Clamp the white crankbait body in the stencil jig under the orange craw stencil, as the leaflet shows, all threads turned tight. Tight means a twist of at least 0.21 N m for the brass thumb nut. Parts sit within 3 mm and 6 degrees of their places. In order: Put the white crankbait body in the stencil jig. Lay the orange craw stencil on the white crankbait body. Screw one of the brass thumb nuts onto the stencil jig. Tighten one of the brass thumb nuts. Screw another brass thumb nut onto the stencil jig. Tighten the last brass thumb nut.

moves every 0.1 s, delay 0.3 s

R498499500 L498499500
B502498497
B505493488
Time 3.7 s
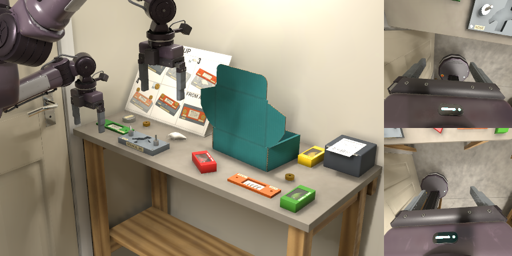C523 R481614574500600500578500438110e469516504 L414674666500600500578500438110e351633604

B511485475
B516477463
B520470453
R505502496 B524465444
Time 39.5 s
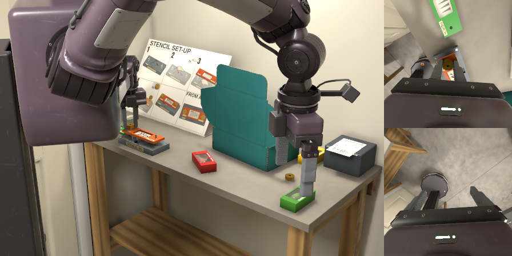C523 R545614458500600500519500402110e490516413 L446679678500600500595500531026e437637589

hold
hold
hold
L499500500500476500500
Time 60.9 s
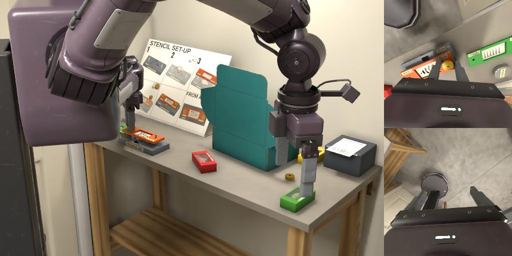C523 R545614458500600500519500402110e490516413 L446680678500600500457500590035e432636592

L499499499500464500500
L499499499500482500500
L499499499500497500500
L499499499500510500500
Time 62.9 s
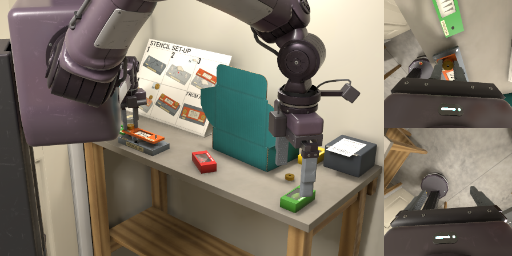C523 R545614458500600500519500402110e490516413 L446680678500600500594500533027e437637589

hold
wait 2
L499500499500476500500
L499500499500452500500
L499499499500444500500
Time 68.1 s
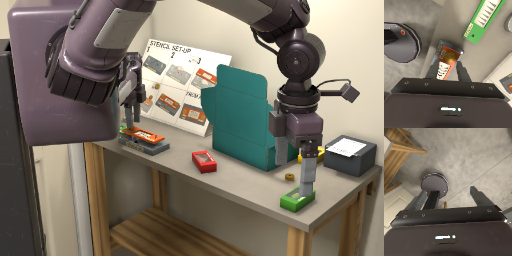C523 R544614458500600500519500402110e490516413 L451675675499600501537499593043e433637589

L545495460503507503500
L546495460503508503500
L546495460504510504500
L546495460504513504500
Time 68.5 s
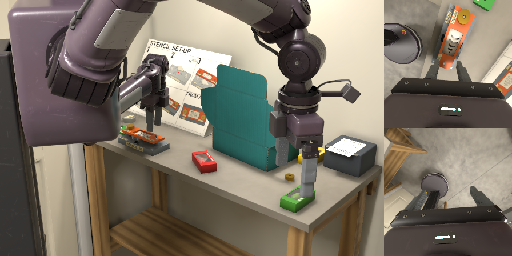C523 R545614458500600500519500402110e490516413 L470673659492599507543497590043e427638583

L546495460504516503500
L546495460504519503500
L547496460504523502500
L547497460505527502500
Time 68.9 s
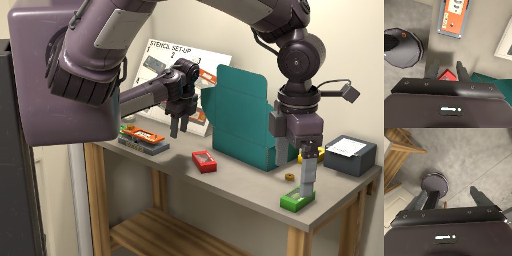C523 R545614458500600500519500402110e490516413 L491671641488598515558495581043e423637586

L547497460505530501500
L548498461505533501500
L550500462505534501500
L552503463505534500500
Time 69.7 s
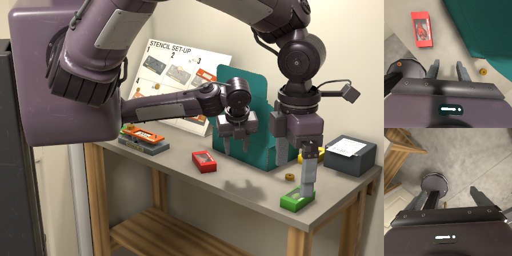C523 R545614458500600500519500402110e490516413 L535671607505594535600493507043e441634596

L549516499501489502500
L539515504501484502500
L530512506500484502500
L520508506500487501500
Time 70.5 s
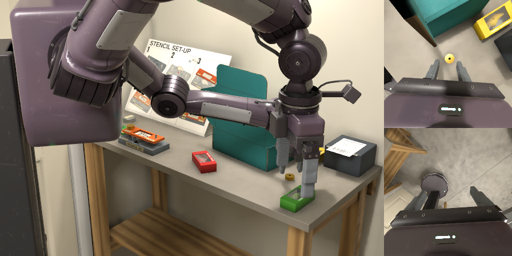C523 R545614458500600500519500402110e490516413 L572683601493592539598500518043e484619585

hold
L499501502499501500500
L498504503499503500500
L497508505500505500500
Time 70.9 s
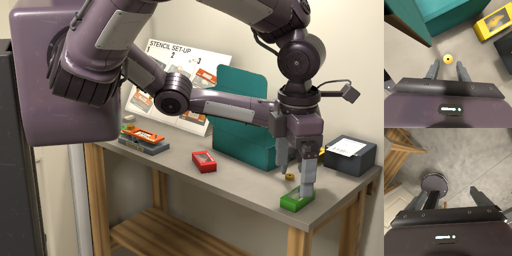C523 R544614458500600500519500402110e490516412 L572683602492592539598500520043e487617583

L497511507500507500500
L497512507500507500500
L497510506500504500500
L498506504500502500477
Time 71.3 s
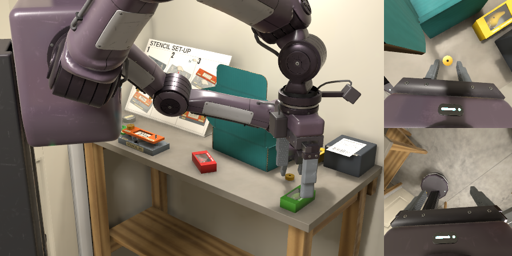C523 R545614458500600500519500402110e490516413 L572686603494592539599500514043e486617584

hold
hold
hold
hold
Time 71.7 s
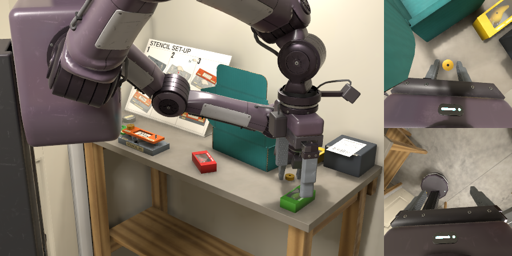C523 R545614458500600500519500402110e490516413 L572690605496592539600500509043e485618584

hold
hold
hold
L498496499
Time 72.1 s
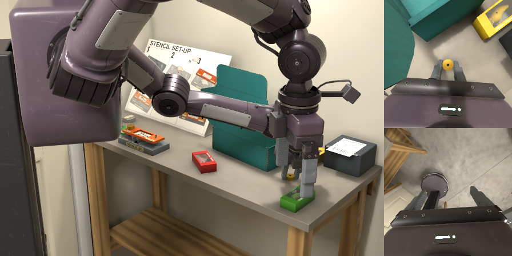C523 R545614458500600500519500402110e490516413 L572690605496592539600500509027e485618584

L498490497500500500490
L498485495
L497483494
L490483495502501499500
L478482497506504499500
L465482499507506498500
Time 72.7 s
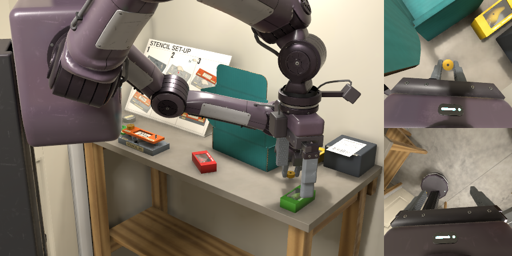C523 R545614458500600500519500402110e490516413 L572686604497592539600500509027e484619585

L452483501506505497500
L444486506503503497500
L441492515500498498500
L441496524497494499500e447510514
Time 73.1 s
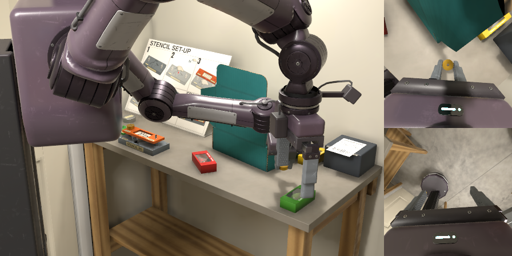C523 R545614458500600500519500402110e490516413 L564679602501589545600497503026e473625592

L444499530496491500500e448508506
L445500535497488500500e452504503
L446500538498487501500
L446500539498487501500
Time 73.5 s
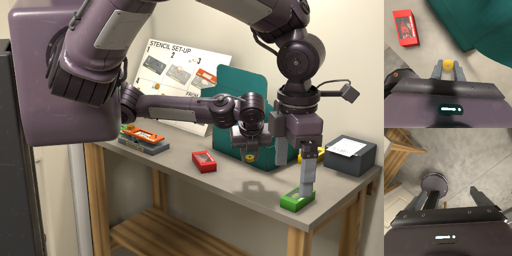C523 R544614458500600500519500402110e490516413 L539675607504589545600493504026e448631602

L447500539498487501500
L448500540499487502500
L448500541499487502500
L449500541499486502500
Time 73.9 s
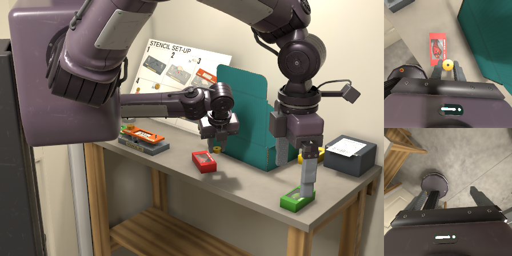C523 R545614458500600500519500402110e490516413 L515674622496591541597494522026e427632602

L449500541499486502500
L450499540499487502500
L453499537499488501500
L461500531499490501500
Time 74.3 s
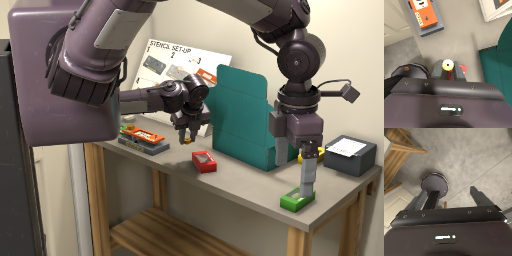C523 R544614458500600500519500402110e490516413 L493674640487592537591497541026e413631596

L473501521500493502500
L484500512500496501500
L492499506500498500500
L497500501500499500500
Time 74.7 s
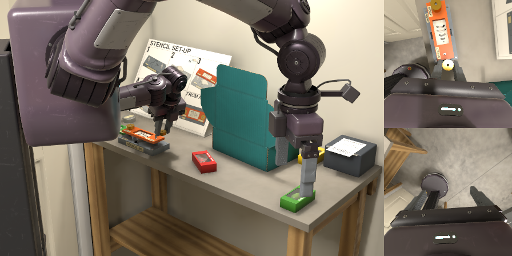C523 R544614458500600500519500402110e490516413 L473674655479592532583499556026e409632590

hold
hold
hold
L499501500
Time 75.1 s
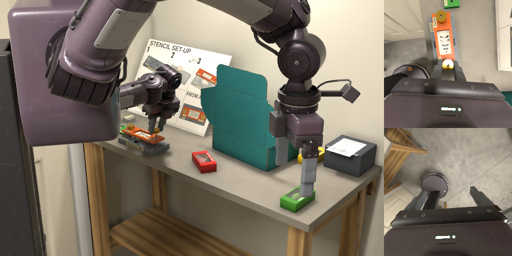C523 R545614458500600500519500402110e490516413 L469674659477592531580500559026e408632590

L499503499
L499504499
L499504499
L499504499
L499505500
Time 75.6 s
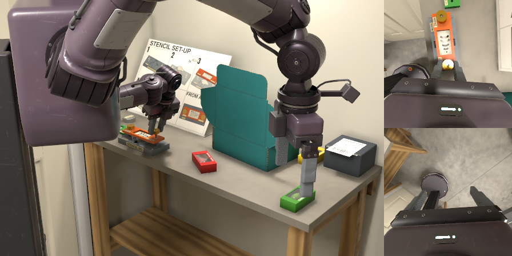C523 R545614458500600500519500402110e490516413 L469675658477592531580500559026e408632589

L499504500
L499503500
L499501500
L499499500
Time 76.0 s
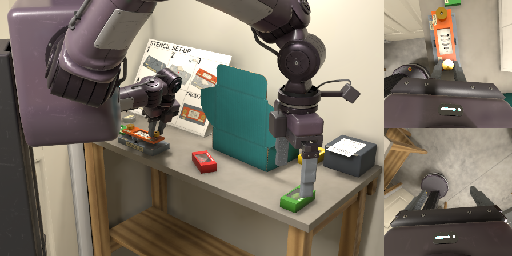C523 R545614458500600500519500402110e490516413 L469677658477592531580500559026e408632589

hold
hold
hold
hold
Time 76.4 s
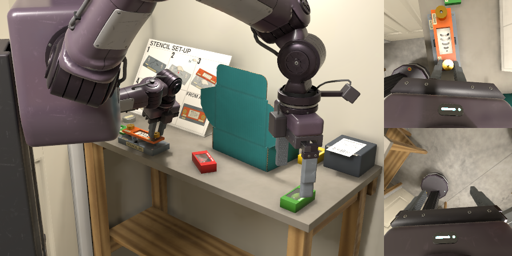C523 R545614458500600500519500402110e490516413 L469678658477592531580500559026e409632589

hold
L499499500500500500511
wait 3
L499500500500497500500
L499500499500492500500
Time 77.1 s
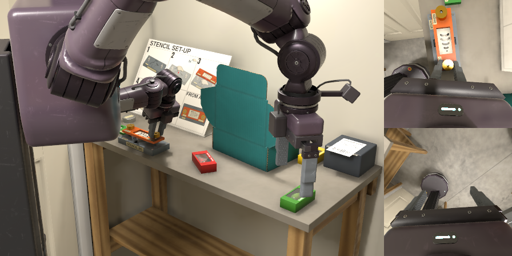C523 R545614458500600500519500402110e490516413 L469678658477592531580500560032e408632589

L499499499499483499500
L499500499497472496500
L499500500495463492500
L499500499494457488500
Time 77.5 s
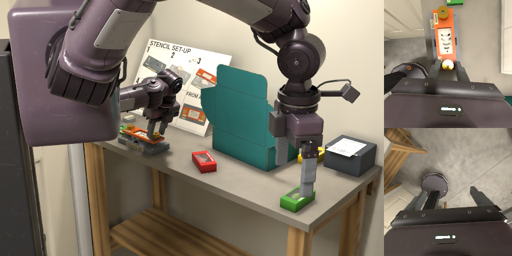C523 R545614458500600500519500402110e490516413 L469678658475592530577500564037e409632590

L500501498495455485500
L500501498497454484500
L499500499500454485500
L499500499503453488500
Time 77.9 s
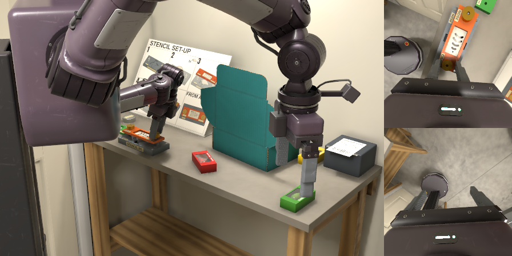C523 R545614458500600500519500402110e490516413 L469678658476597509533499594037e419635591

L500500499504452492500
L500500500502452497500
L499499500501451499500
L498499500500451500500
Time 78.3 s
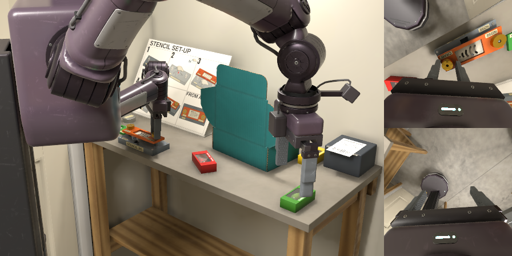C523 R544614458500600500519500402110e490516413 L469679658497600499462500593037e426637586

L499500500500454500500
L499500500500459500500
L499499499500468500500
L499499499500479500500
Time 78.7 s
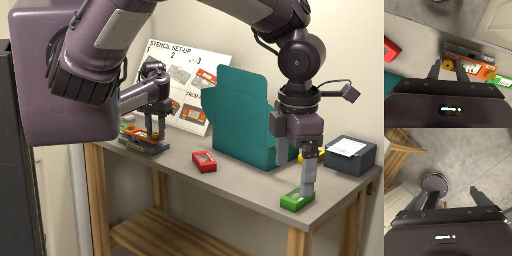C523 R545614458500600500519500402110e490516413 L469679658500600500409500541037e425636589

L499499500500488500484
hold
hold
hold
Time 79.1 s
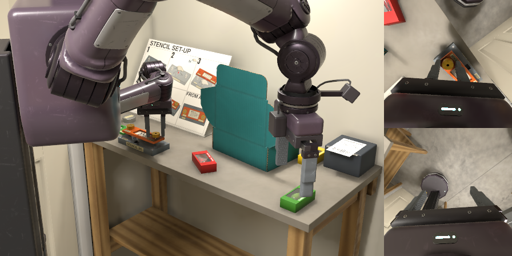C523 R545614458500600500519500402110e490516413 L469679658500600500400500493037e423635593

hold
hold
hold
hold
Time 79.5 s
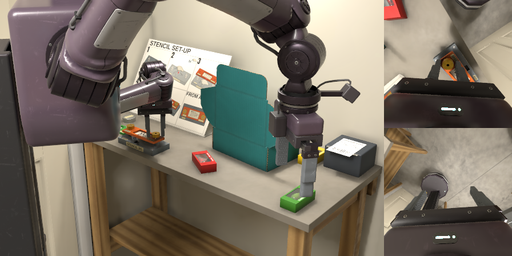C523 R545614458500600500519500402110e490516413 L469679658500600500401500489029e423635594

L499499499500512500500
L499499499500532500490
L499499499500546500500
L498499499500550500500
L498499499500551500500
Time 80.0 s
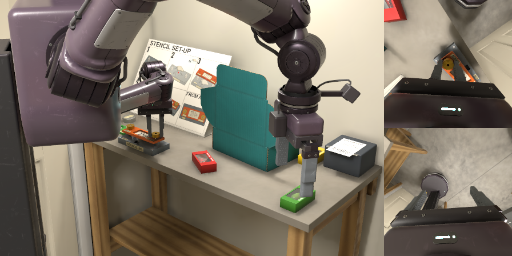C523 R545614458500600500519500402110e490516413 L469679658500600500400500496027e423635593

L498499499500551500500
L498500500500551500500
L498500500500550500500
L497500500500550500500
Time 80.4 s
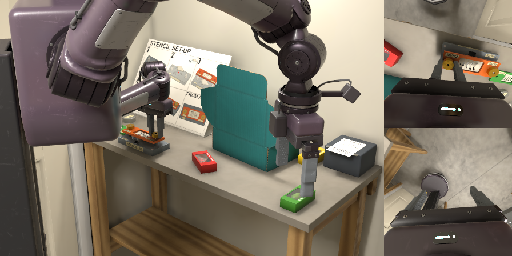C523 R545614458500600500519500402110e490516413 L470679658500600500424500565026e426637587

L497500500500551500500
L497500501500551500500
L497500501500551500500
L497500501501550500500
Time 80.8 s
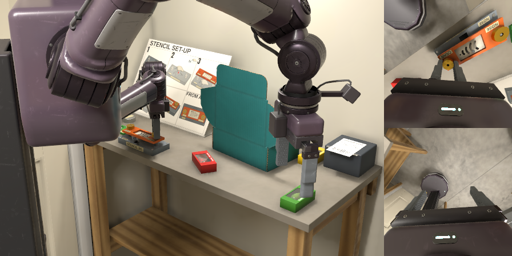C523 R545614458500600500519500402110e490516413 L470679658500600500491500600026e429638582

L497500501501550500500
L498500502500551500500
L498500502500551500500
L498500502501539500510
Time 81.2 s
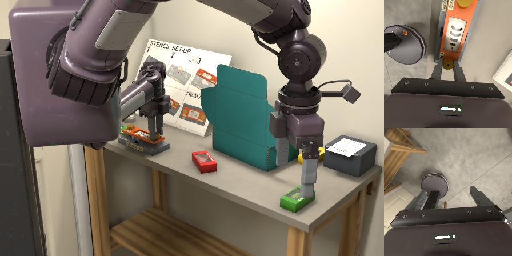C523 R545614458500600500519500402110e490516413 L470679657500600500564500577026e432639578

L498500502501519500509
L498500502500506500500
hold
hold
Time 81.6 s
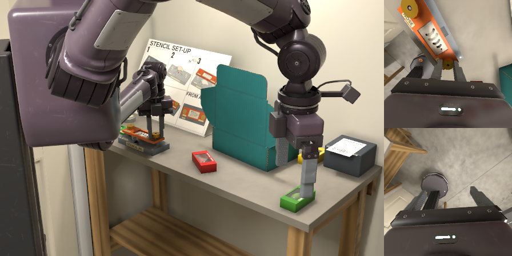C523 R545614458500600500519500402110e490516413 L470679657500600500599500517026e436640575

hold
hold
hold
L499499500
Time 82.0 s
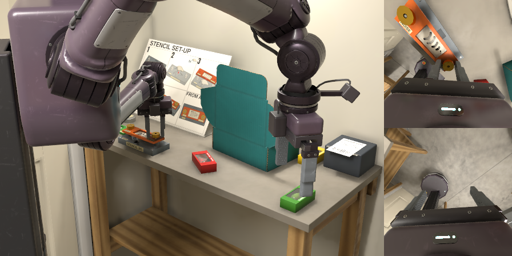C523 R544614458500600500519500402110e490516413 L469679658500600500599500511035e436640575

hold
hold
L499499500500476500500
L499499499500452500500
L499500499500444500500
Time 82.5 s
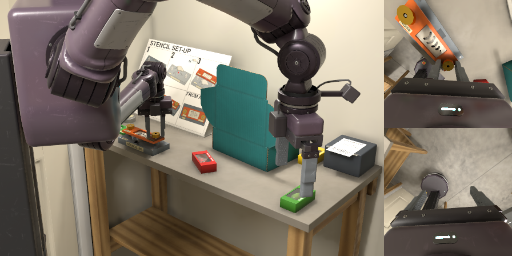C523 R545614458500600500519500402110e490516413 L469679658500600500599500511035e436640575

L499500500500443500500e493499507
L499500500500443500500
L499499499500443500500
L499499499501444500500
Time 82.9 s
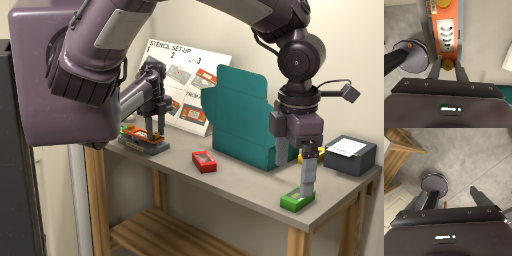C523 R545614458500600500519500402110e490516413 L469679658500600500569500572035e433639577

L500500500501444500500
L499500500500443500500
L499499499500444499500
L500499499500444499500
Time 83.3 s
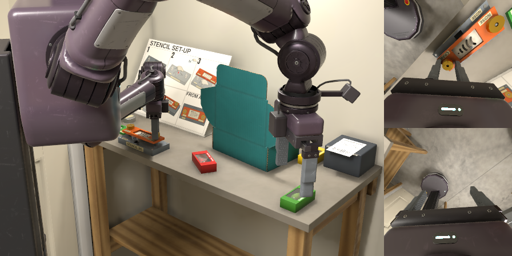C523 R545614458500600500519500402110e490516413 L469679658500600500490500599035e429639581

L499500500500443500500
L499499500500443500500
L499499500500447500485
L499499499500463500500
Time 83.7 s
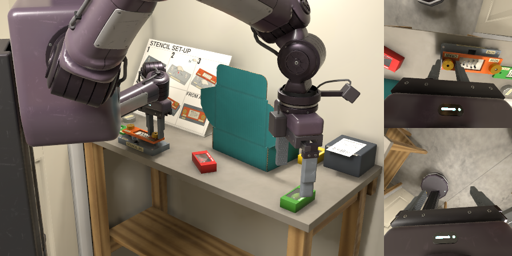C523 R545614458500600500519500402110e490516413 L469679658500600500417500556035e426637587

L499499499500482500500
L499499499499498500500
L499499500500510500500
L499499500500530500500
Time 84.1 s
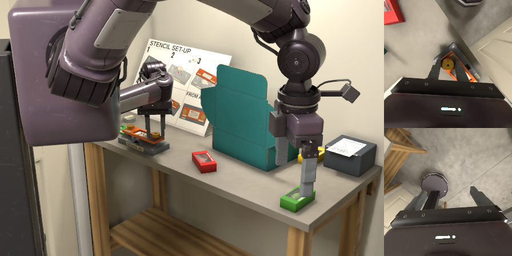C523 R545614458500600500519500402110e490516413 L469679658500600501400500493035e423635593

L499500500500548500500
L499500500500556500500
L499500500500557500490
L499500500500556500500
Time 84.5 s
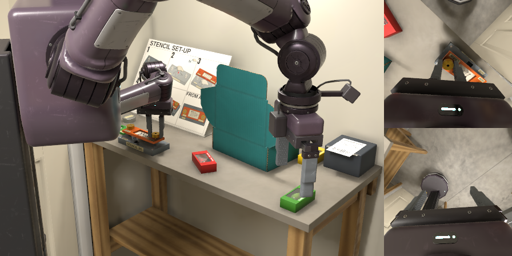C523 R545614458500600500519500402110e490516413 L470679658500600500403500523027e423635592

L499500500500556500500
L499500500500556500500
L499500500500556500500
L498500500500556500500
